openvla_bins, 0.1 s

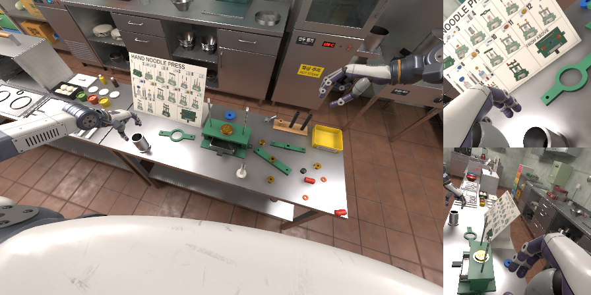R 327 -150 516, -43 54 72, -66 -73 16, 26, tips 15 26 124, 24 67 125, 7 67 125, -10 40 66, -21 39 60. L -392 -74 744, 0 53 85, -30 81 -51, 72, tips 15 -3 125, 24 -90 126, 6 -90 126, -10 -40 66, -22 -39 60. Base. Head 9 58. Camera 1502, 0 -53 -85

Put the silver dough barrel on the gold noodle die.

128 128 128 128 128 128 71 128 128 128 128 128 128 128 128 128 128 128 128 128 128 128 129 133 135 128 128 128 192 128 128 128 128 128 128 128 128 128 128 128 128 128 128 128 128 128 128 128 128
